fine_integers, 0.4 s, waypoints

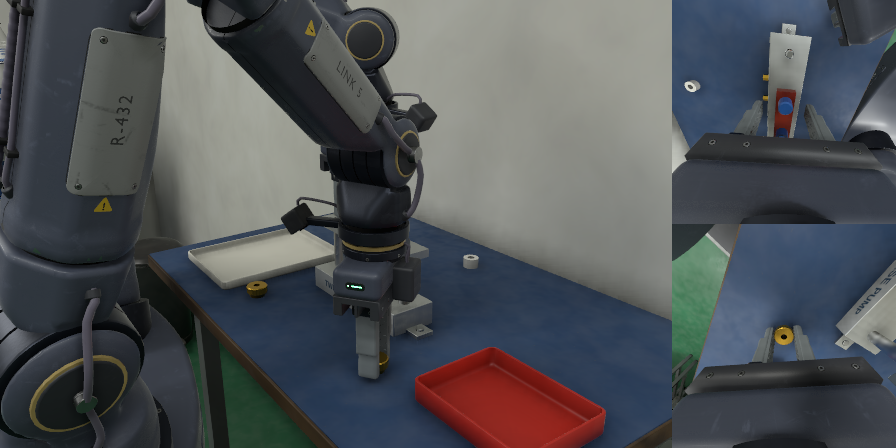R 355 -146 18, 0 0 -100, 66 75 0, 27. L 413 6 111, -1 0 -100, -97 -22 1, 60. Base. Camera 130 -674 367, 31 89 -33, 94 -34 -3
35498,-14556,1809,-11097,-29351,-27,2670,41312,550,11105,24546,-19545,-151,6010,0,0,0

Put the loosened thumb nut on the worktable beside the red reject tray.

35498,-14556,1609,-11047,-29384,-36,1570,41312,550,9905,24608,-19473,-66,6010,22,-17,0
